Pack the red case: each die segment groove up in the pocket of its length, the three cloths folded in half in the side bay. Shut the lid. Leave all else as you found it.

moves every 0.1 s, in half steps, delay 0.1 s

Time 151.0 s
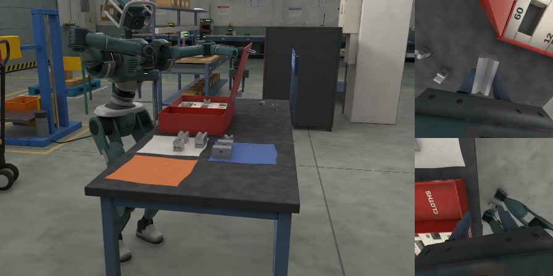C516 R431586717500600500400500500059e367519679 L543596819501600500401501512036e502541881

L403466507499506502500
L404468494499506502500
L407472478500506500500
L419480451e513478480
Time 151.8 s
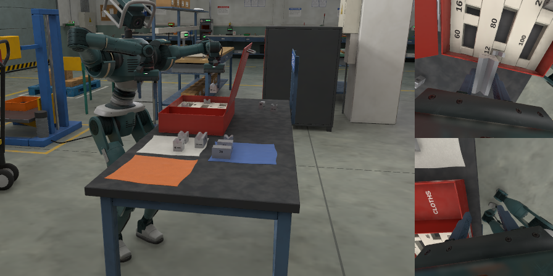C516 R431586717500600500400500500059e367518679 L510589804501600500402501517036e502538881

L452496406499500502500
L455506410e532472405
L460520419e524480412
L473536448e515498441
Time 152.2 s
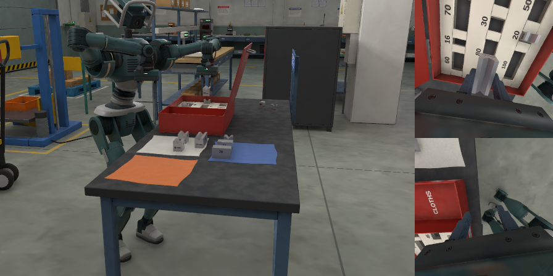C516 R431586717500600500400500500059e367518679 L500591785500600500402500517036e510531862

L488546477e509510471
L498542495
L500530500
L500514500
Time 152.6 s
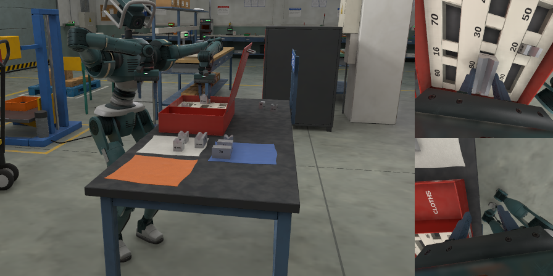C516 R431586717500600500400500500059e367518679 L498600781500600500402500517036e512533853

hold
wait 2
L499496502
L499498502
L499502502
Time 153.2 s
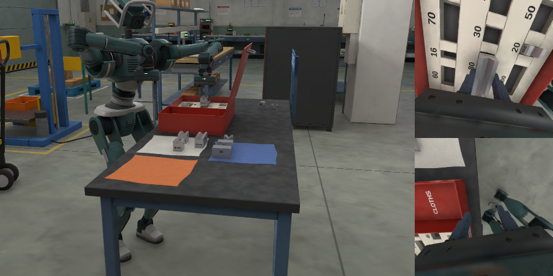C516 R431586717500600500400500500059e367518679 L498602781500600500402500517036e513534853

L499504502
L500506500
L500506500
L500504500
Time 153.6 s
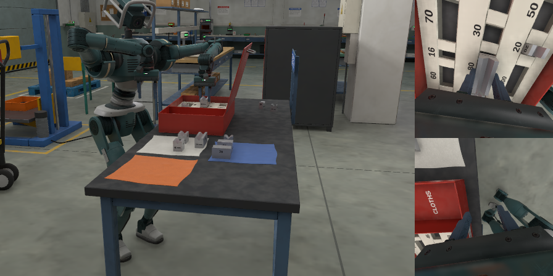C516 R431586717500600500400500500059e367518679 L498604781500600500402500517036e513535853

L500502500
L499500502
L499500502
hold
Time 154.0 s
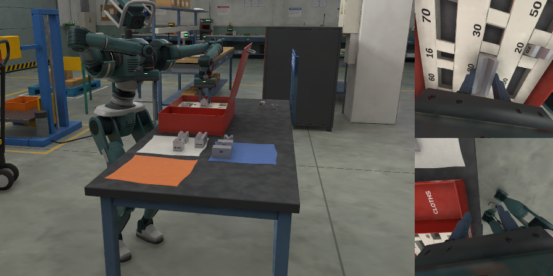C516 R431586717500600500400500500059e367518679 L498605781500600500402500517036e513535853

hold
hold
L500496500
L500500500
L499502502
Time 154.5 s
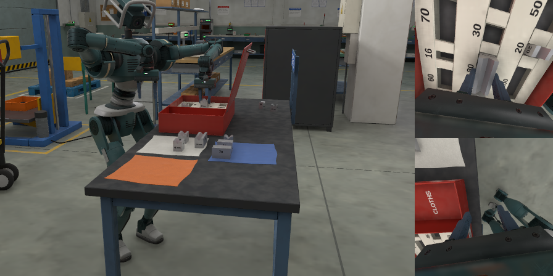C516 R431586717500600500400500500059e367518679 L498606781500600500402500517036e513536853

L499504502
L499504502
L499504502
L499502502
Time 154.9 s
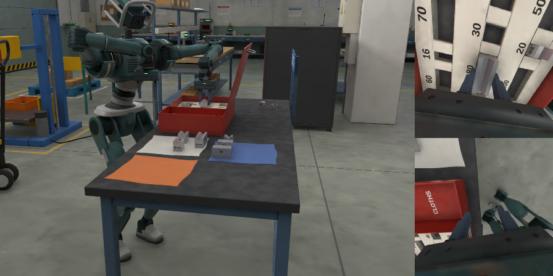C516 R431586717500600500400500500059e367518679 L498608781500600500402500518036e513536853

L500502500
hold
hold
L499504502500500500516
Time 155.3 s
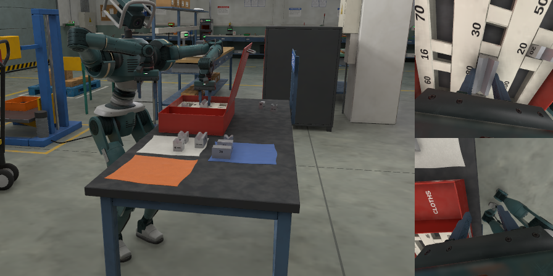C516 R431586717500600500400500500059e367518679 L498609781500600500402500517036e513537853

hold
hold
hold
hold
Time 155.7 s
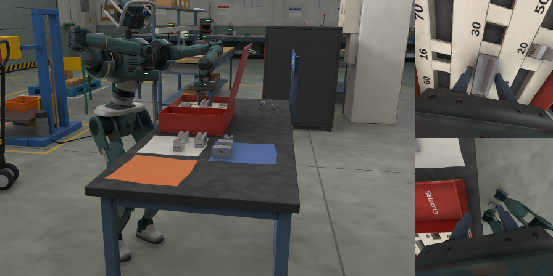C516 R431586717500600500400500500059e367518679 L498609781500600500402500517052e513537853

hold
hold
hold
L500502500
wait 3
L500478500
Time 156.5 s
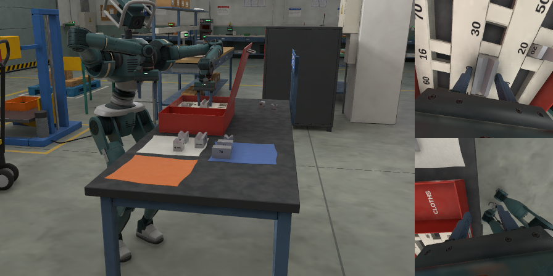C516 R431586717500600500400500500059e367518679 L498609781500600500402500517052e513537853

L501456503
L507434514500496500500
L515428531500492500503e486474542
L530448555500484500500e479488567
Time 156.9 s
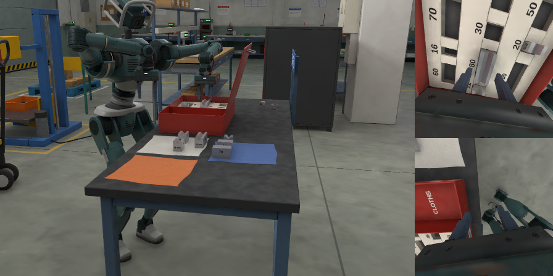C516 R431586717500600500400500500059e367518679 L499599783500600499401500516052e512535856

L545480577500476500504e472510588
L550498588502474501500
L550498588502474501500
L549498587500474500500
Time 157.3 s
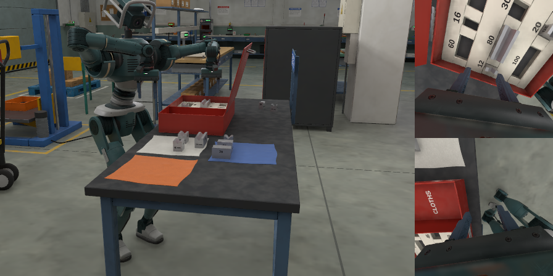C516 R431586717500600500400500500059e367518679 L508594799500600500400500499057e507535872

L551500586501472498505
L557502584503472499500
L562504576502472501500
L575508562500470500500
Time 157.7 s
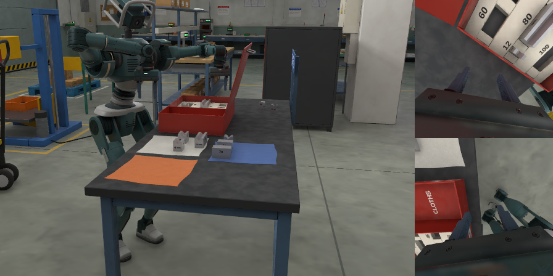C516 R431586717500600500400500500059e367518679 L519594817500600500402500479062e497542888

L586514547501466498500
L593518533501466498500
L595518523500468500500
L596520521500468500500
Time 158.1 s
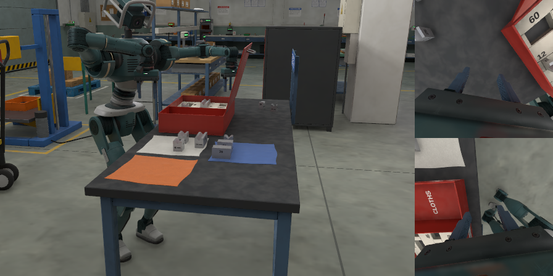C516 R431586717500600500400500500059e367518679 L538598827500600500410500456062e495544890

L598520520501468498500e528486462
L598520520501468498500e530482457
L598518520501468498500
L598520520500468500500
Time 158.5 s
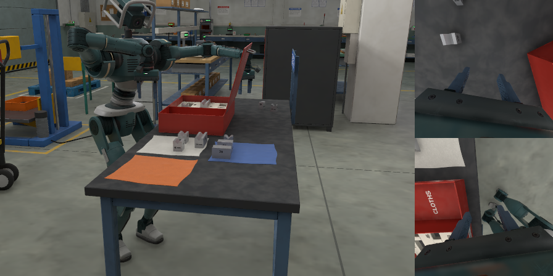C516 R431586717500600500400500500059e367518679 L556601831500600500421500438062e501541883

L595520518500468500500
L581516514499472497500
L563514511499478497500
L547510508501486498500
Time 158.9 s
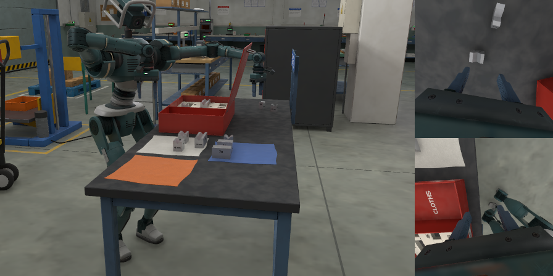C516 R431586717500600500400500500059e367518679 L576606836500600500439500421062e508541870

L532508506501490498500
L517504501500494500500
L506500501
hold
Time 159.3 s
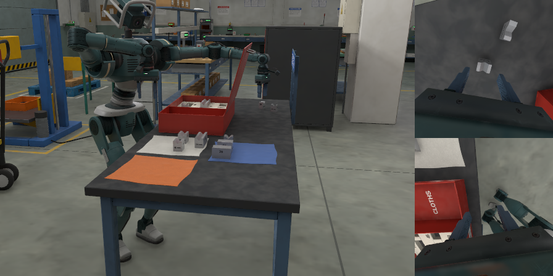C516 R431586717500600500400500500059e367518679 L582607837500600500444500417062e512543861

hold
L500510500
L500522500
L502536501
L503542499
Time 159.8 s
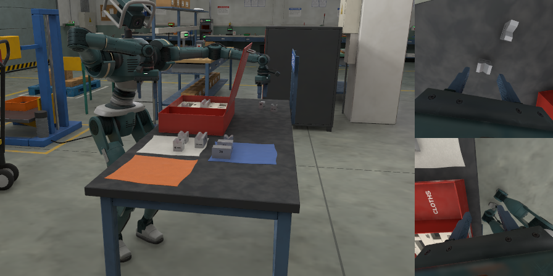C516 R431586717500600500400500500059e367518679 L582609837500600500444500417062e512544861

L503540499
L500532500
L500524500
L500516500
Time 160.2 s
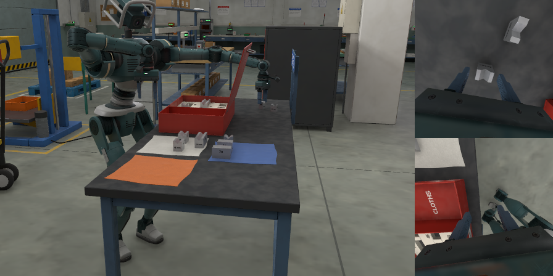C516 R431586717500600500400500500059e367518679 L583617837500600500444500417062e512547859

L500508500
hold
hold
L500500500501500498460
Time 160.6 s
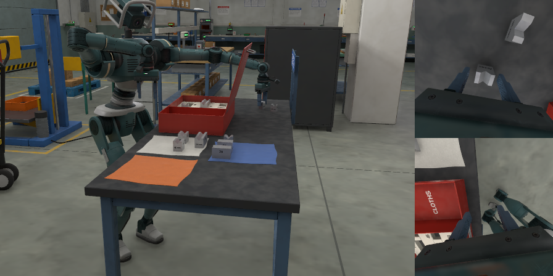C516 R431586717500600500400500500059e367518679 L583619837500600500444500417062e512548859

L500500500501500498460
L500500500500500500460
L500500500500500500460
L500500500500500500461
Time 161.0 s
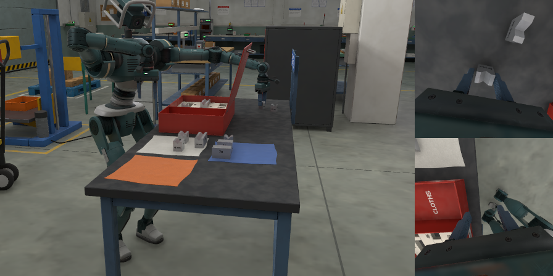C516 R431586717500600500400500500059e367518679 L583619838500600500444500417039e512548859

hold
hold
hold
Re502500501 L497478501e498482505
L493454501
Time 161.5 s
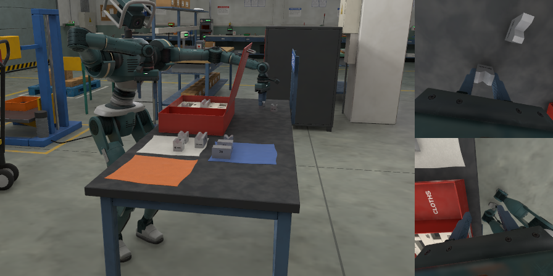C516 R431586717500600500400500500059e367518679 L583619837500600500444500417036e512548859

L481424498500502500500
L466410498500506500500
L442422492500516500500
L420450484499528502500
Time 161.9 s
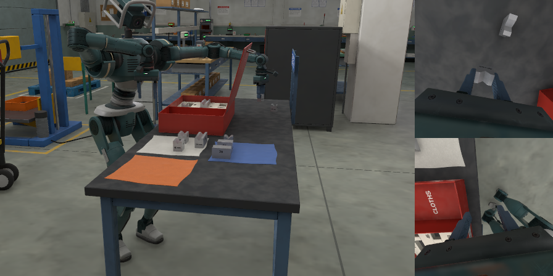C516 R431586717500600500400500500059e367518679 L579606837501600501443501418036e510541866

L404468479499536502500
L396474478500538500500
L394478477500536500500
L397478476499536502500
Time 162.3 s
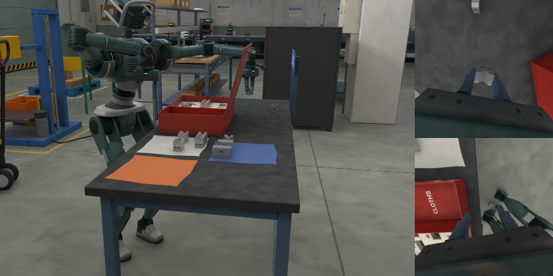C516 R431586717500600500400500500059e367518679 L563598834500600500428501431036e502541882

L397480476499536502500
L396478478500536500500
L394478477500536500500
L396480473499536502500
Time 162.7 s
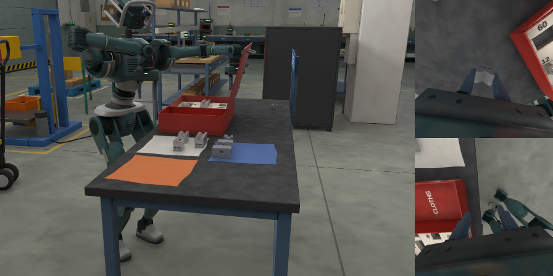C516 R431586717500600500400500500059e367518679 L538593829501600500411501455036e495544891

L409484459501534503500
L425486442501532503500
L447490417501526503500e540462450
L470494401499520502500
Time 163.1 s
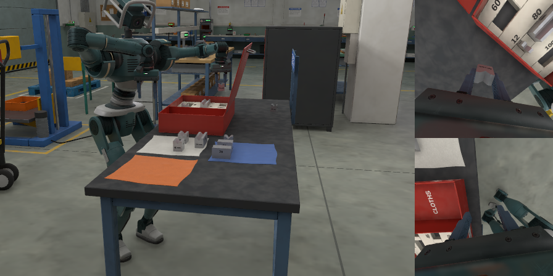C516 R431586717500600500400500500059e367518679 L519590820501600500402501479036e495544891

L486496393498516499500
L489500392499514502500
L490500390499514502500
L490500390498514499500
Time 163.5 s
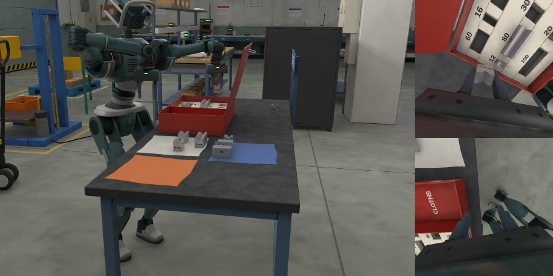C516 R431586717500600500400500500059e367518679 L514589799500600500400500491036e506534873

L490498390498514499500
L490498390498514499500e520478391
L490498390498514499500e511480391
L489498392498514499500e504486392
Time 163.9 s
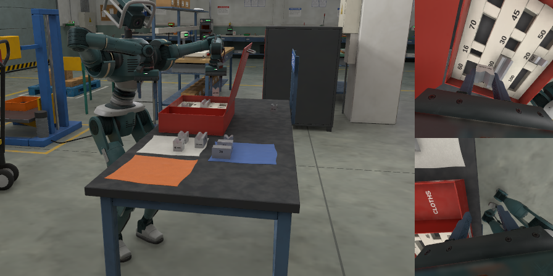C516 R431586717500600500400500500059e367518679 L512589776500600500400500502036e512529851

L489500392499514502500e499494394
L491502393499514502500
L495510397498514499500
L501524409498512499500
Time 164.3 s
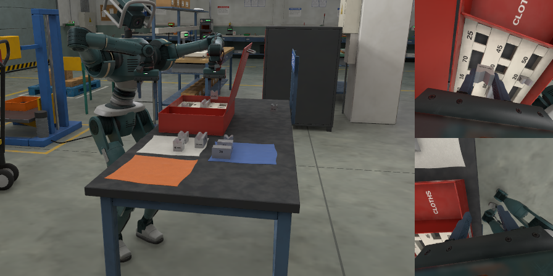C516 R431586717500600500400500500059e367518679 L510590756500600500401500511036e512527828

L512540439
L520550474
L522546495
L516532498
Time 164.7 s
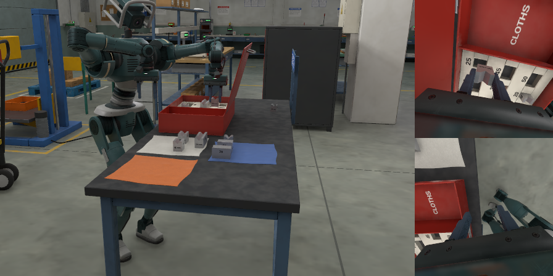C516 R431586717500600500400500500059e367518679 L512597740500600500402500517036e510533814

L508516497e498500495
Le498496495
hold
hold
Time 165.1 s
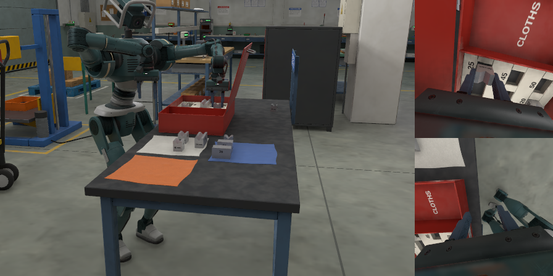C516 R431586717500600500400500500059e367518679 L514602739500600500402500518036e510534813

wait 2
L501500503
L501502503
L501506503
L500508500
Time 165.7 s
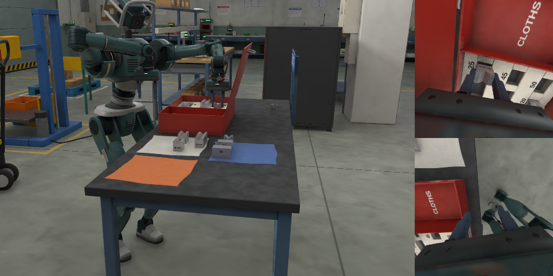C516 R431586717500600500400500500059e367518679 L514603740500600500402500517036e510535814

L500508500
L500508500
L500506500
L500506500
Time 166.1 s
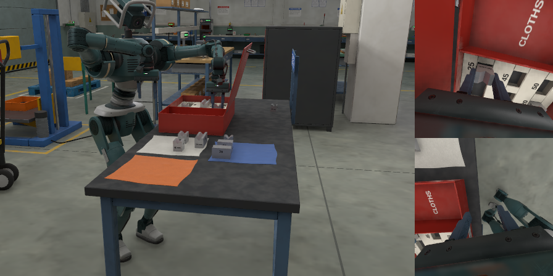C516 R431586717500600500400500500059e367518679 L514605740500600500402500517036e510536814

L499506502
L501506503
L501502503
hold
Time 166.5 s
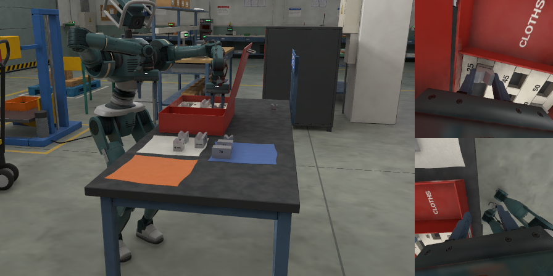C516 R431586717500600500400500500059e367518679 L514606739500600499402500518036e510537814

hold
L501502503
L501504503
L500506504
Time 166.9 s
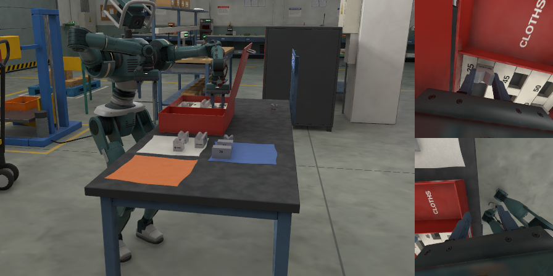C516 R431586717500600500400500500059e367518679 L514606739500600499402500518036e511537814

L500506504
L500508504
L500508504503500499500
L503508503
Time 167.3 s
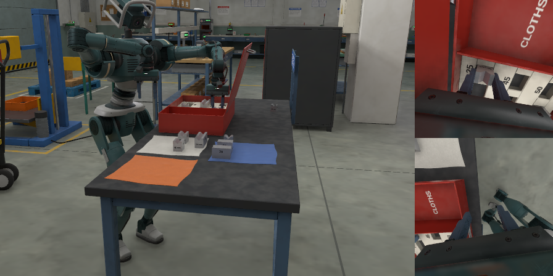C516 R431586717500600500400500500059e367518679 L514608739500600499402500518036e511538814

L503506503
hold
hold
L500502504502500501512
hold
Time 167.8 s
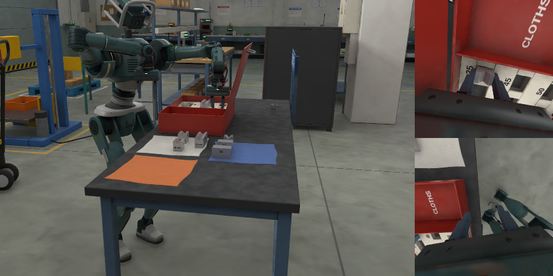C516 R431586717500600500400500500059e367518679 L514609739500600499402500518036e511538813

hold
hold
hold
hold
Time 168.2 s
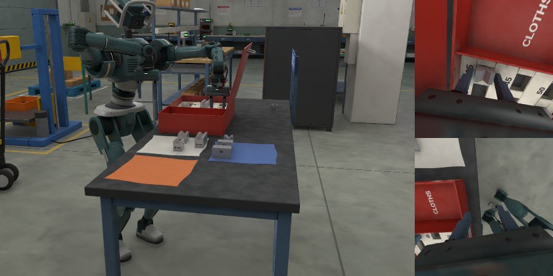C516 R431586717500600500400500500059e367518679 L514609740500600500402500518048e511538813

L497478501
L491456505
L485434519e502460525
L478428539500496500500e505454544
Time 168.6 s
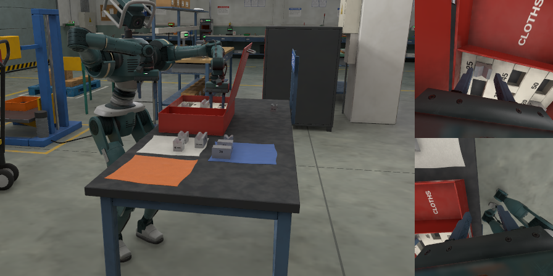C516 R431586717500600500400500500059e367518679 L513605740500600500402500518048e511536814

L480448565498492499500e510464570
L481476588497490501500
L484492600497488501500
L485496603497488501500
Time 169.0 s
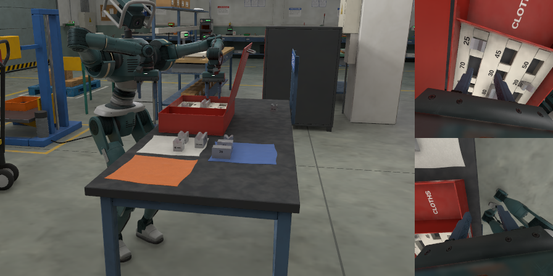C516 R431586717500600500400500500059e367518679 L509594756500600498401500512048e513529828

L485498603497488501500
L487498604497488501500
L498500602496484500500
L510500601496482500500e473516610
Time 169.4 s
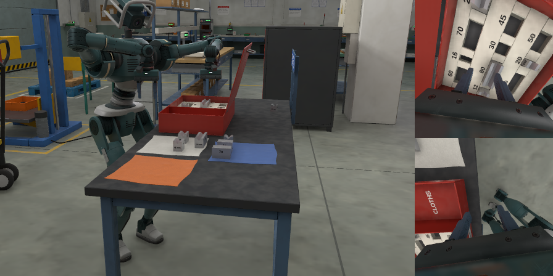C516 R431586717500600500400500500059e367518679 L505593777500600495400500503048e512531852

L524502598496480500500
L537502593494478499500
L544502592494478499500
L546502593494478499500
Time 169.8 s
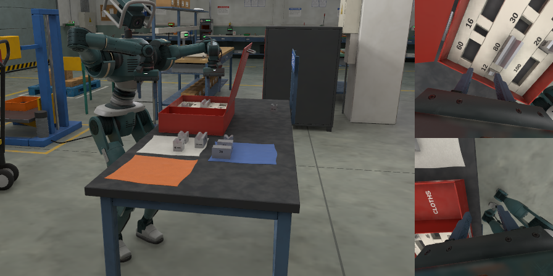C516 R431586717500600500400500500059e367518679 L511593798502600490401500487048e505536875

L546502593495476498500
L547502591495476498500
L557506584495476498500
L569510570493474497500
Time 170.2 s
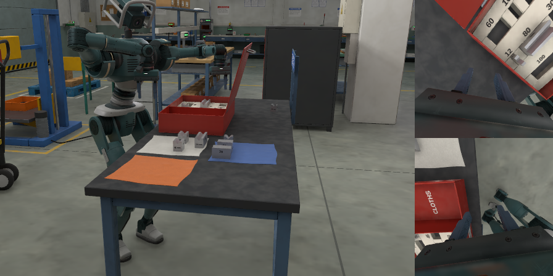C516 R431586717500600500400500500059e367518679 L520593815504599486404501472048e492545893

L587512541491472496500
L599516513492472494500
L603518495494472495500
L603518489494474493500
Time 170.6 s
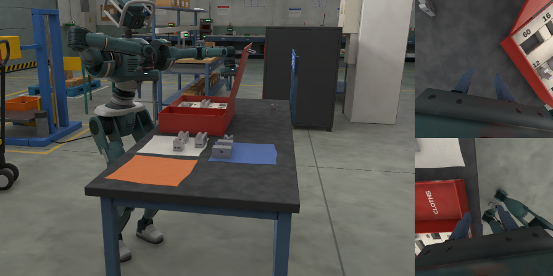C516 R431586717500600500400500500059e367518679 L540597825511598481413501452048e489547897

L604520487492474492500
Re498500499 L607520486492474492500e541478453
L605518485492474494500
L605514485492474492500
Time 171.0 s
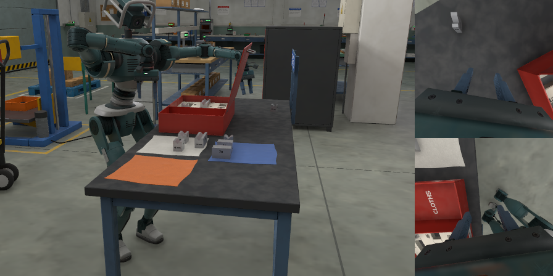C516 R431586717500600500400500500059e367518679 L562601823519596480423501436048e497544888

L602520486492474492500
L601518486492476492497
L587516486494478495500
L570512490495482496500
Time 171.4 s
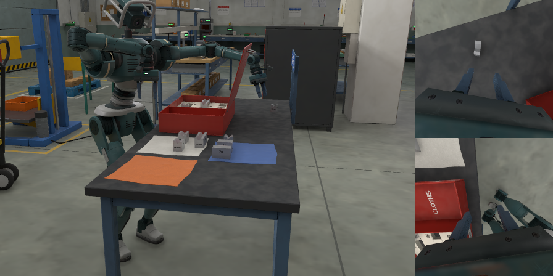C516 R431586717500600500400500500059e367518679 L584605821527594479436501423045e506541875

L550508492497488497500
L534506493497492497500
L518504495
hold
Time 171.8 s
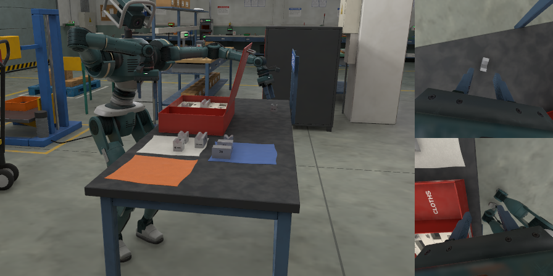C516 R431586717500600500400500500059e367518679 L593607820530593479443500418045e510543865

hold
hold
L505508498
L509520495
L513534490
